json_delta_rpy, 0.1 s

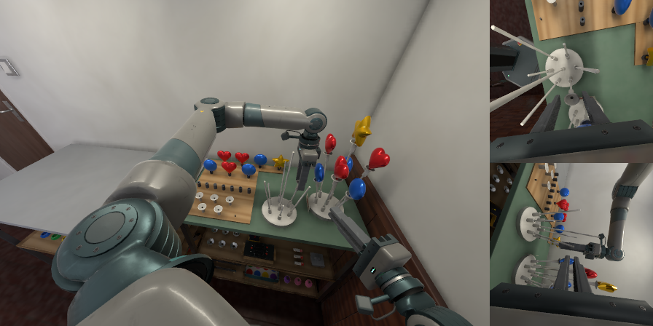R 500 86 240, 52 84 -12, 6 10 99, 9. L 611 253 170, -8 -9 -99, 79 60 -12, 54. Base. Head 46 38. Camera 115 64 650, 54 57 -62, 72 -69 0

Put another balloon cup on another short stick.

{"right": {"grip": 0.08}, "left": {"position": {"x": 2.3, "y": 8.1, "z": 18.8}, "rotation": {"roll": 0.0, "pitch": 0.0, "yaw": -1.5}}}
